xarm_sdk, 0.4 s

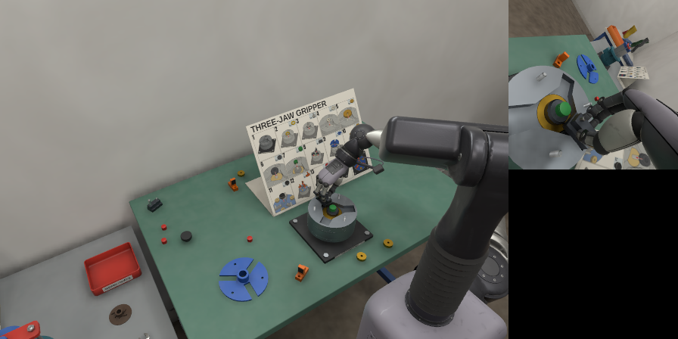R 498 -178 967, 10 9 -99, -5 100 8, 11, tips 13 27 104, 20 51 105, 5 50 105, -8 36 47. Base. Camera -87 348 1721, 68 -35 -64, -49 -87 -5
arm.set_servo_cartesian([498.3, -177.6, 966.6, 175.1, 6.0, -177.7])
arm.set_gripper_position(112)
arm.move_thumb(13.1, 27.1, 104.0)
arm.move_index(20.0, 50.6, 105.3)
arm.move_middle(4.5, 50.1, 105.1)
arm.move_ring(-8.3, 35.9, 46.8)
base.move(0.0, 0.0, 0.0)

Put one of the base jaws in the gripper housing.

arm.set_servo_cartesian([501.4, -175.9, 959.9, 177.0, 2.6, -177.6])
arm.set_gripper_position(0)
arm.move_thumb(15.0, 46.2, 96.2)
arm.move_index(17.9, 40.9, 101.1)
arm.move_middle(4.6, 40.1, 100.6)
arm.move_ring(-8.3, 35.5, 47.1)
base.move(-0.1, 0.0, 0.0)
